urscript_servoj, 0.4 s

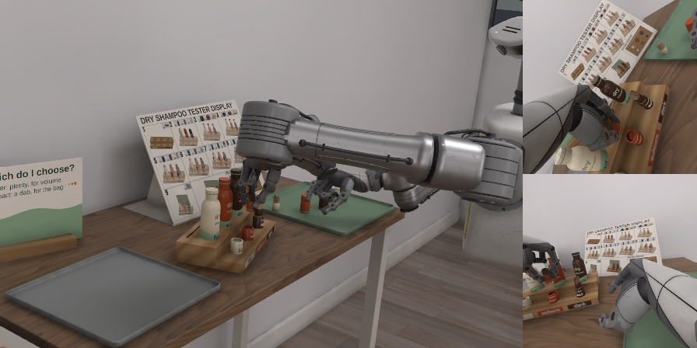R joints 24 71 -62 135 -23 -45 139, 532 -175 922, 39 67 -63, 92 -29 26, 27, tips 14 21 134, 16 81 135, 7 47 80, -11 44 71. L joints 89 44 -94 121 38 -74 80, 631 23 960, 20 21 -96, -89 44 -9, 12, tips 16 -36 134, 26 -65 136, 7 -65 135, -11 -47 60. Torso joints 680. Base. Camera -22 1462 1497, 39 -88 -28, -90 -42 7
servoj([0.4145, 1.2456, -1.0737, 2.3506, -0.4026, -0.7832, 2.4326]) # right
rq_move(190) # right
set_thumb([0.014, 0.021, 0.134]) # right
set_index([0.016, 0.081, 0.135]) # right
set_middle([0.007, 0.047, 0.080]) # right
set_ring([-0.011, 0.044, 0.071]) # right
servoj([1.5520, 0.7686, -1.6377, 2.1168, 0.6615, -1.2846, 1.3901]) # left
rq_move(225) # left
set_thumb([0.016, -0.036, 0.134]) # left
set_index([0.026, -0.065, 0.136]) # left
set_middle([0.007, -0.065, 0.135]) # left
set_ring([-0.011, -0.047, 0.060]) # left
set_torso([0.680])
set_base([0.000, 0.000, 0.0000])

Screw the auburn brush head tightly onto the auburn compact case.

servoj([0.2906, 0.5832, -1.1520, 2.1951, -0.8759, -1.3896, 2.5056]) # right
set_thumb([0.013, 0.021, 0.134]) # right
set_index([0.016, 0.080, 0.135]) # right
set_middle([0.006, 0.047, 0.081]) # right
servoj([1.5243, 0.7602, -1.6615, 2.1058, 0.6279, -1.2825, 1.4143]) # left
rq_move(255) # left
set_thumb([0.018, -0.052, 0.129]) # left
set_index([0.024, -0.055, 0.133]) # left
set_middle([0.007, -0.058, 0.132]) # left
set_torso([0.678])
set_base([0.000, 0.000, -0.0003])
